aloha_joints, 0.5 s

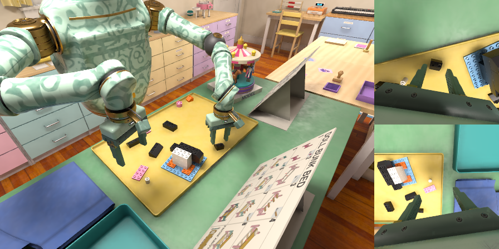R joints 92 44 -85 101 123 -112 -99, 498 -209 198, 0 1 -100, 22 -98 -1, 79. L joints 81 21 -92 69 105 -92 50, 562 127 53, 0 -1 -100, -46 -89 1, 47. Torso joints 304. Base. Camera 883 -386 598, -55 56 -62, 72 69 -1
[1.417, 0.362, -1.602, 1.210, 1.834, -1.599, 0.870, 0.42, 1.613, 0.764, -1.482, 1.763, 2.139, -1.947, -1.736, 0.71, 0.304, 0.000, 0.000, 0.000]

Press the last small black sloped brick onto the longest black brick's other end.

[1.403, 0.359, -1.605, 1.195, 1.816, -1.587, 0.844, 0.42, 1.613, 0.763, -1.483, 1.762, 2.139, -1.947, -1.736, 0.71, 0.304, 0.000, 0.000, 0.000]
